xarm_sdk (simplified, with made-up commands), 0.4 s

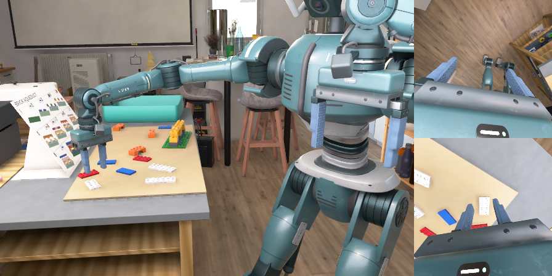R 500 -484 83, 0 2 -100, 99 12 0, 44. L 402 273 302, 1 -1 -100, 0 -100 1, 110. Base. Camera 921 552 487, -61 -74 -29, -77 64 -2
right.set_servo_cartesian([500.2, -484.0, 82.7, 179.9, -0.9, 96.9])
right.set_gripper_position(336)
left.set_servo_cartesian([401.7, 272.5, 302.1, 179.6, -0.4, 0.0])
left.set_gripper_position(850)
base.move(0.0, 0.0, 0.0)

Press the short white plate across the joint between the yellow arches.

right.set_servo_cartesian([508.5, -524.4, 63.3, 179.9, -0.8, 83.3])
left.set_servo_cartesian([401.6, 272.5, 302.2, 179.6, -0.4, 0.0])
base.move(0.0, -0.3, 0.0)
